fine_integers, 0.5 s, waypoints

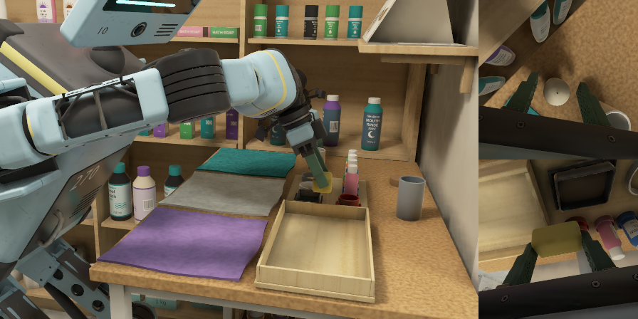R 590 70 94, 46 0 -89, -3 100 -1, 63. L 547 528 44, 36 21 -91, 52 -85 1, 56. Base. Camera 620 -892 397, -20 94 -27, 98 22 2
59001,6991,9363,-429,26615,-86,6252,54743,52790,4381,-28563,-8087,-6300,5619,0,0,0

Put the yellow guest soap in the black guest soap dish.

56111,11730,6978,55,26532,-217,5953,54745,52790,4384,-28569,-8085,-6304,5619,-82,-13,4
